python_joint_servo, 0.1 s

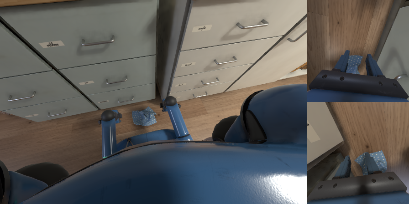R joints -5 -10 113 0 -87 -76, 437 -184 158, 29 3 -96, -94 17 -28, 44. L joints -5 -11 115 -2 -86 -85, 431 192 163, 31 0 -95, 95 0 31, 50. Torso joints 32. Base. Camera 93 -15 940, 47 -11 -88, -23 -97 0
right.servo_j([-0.085, -0.170, 1.978, 0.006, -1.510, -1.321])
right.gripper.move(0.044)
left.servo_j([-0.084, -0.197, 2.014, -0.027, -1.503, -1.485])
left.gripper.move(0.050)
torso.move(0.032)
base.move(0.000, 0.000, 0.000)

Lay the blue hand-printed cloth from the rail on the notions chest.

right.servo_j([-0.101, -0.148, 1.946, 0.035, -1.507, -1.152])
